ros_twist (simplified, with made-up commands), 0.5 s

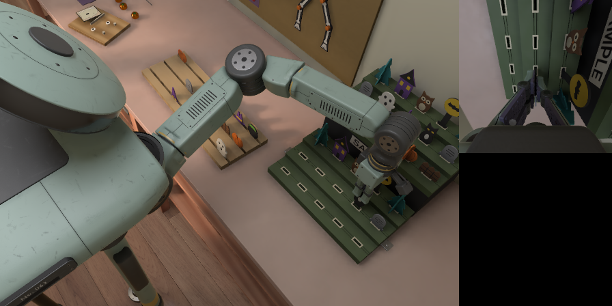R 650 -330 910, 0 0 -100, 100 -7 0, 2. Base. Camera 73 -475 1800, 37 42 -83, 75 -66 1

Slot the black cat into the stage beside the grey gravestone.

twist: {linear: {x: 0.000, y: -0.001, z: -0.052}, angular: {x: 0.00, y: 0.00, z: 0.00}}
gripper: {position: 0.000}
cmd_vel: {linear: {x: 0.000, y: 0.000}, angular: {z: 0.000}}
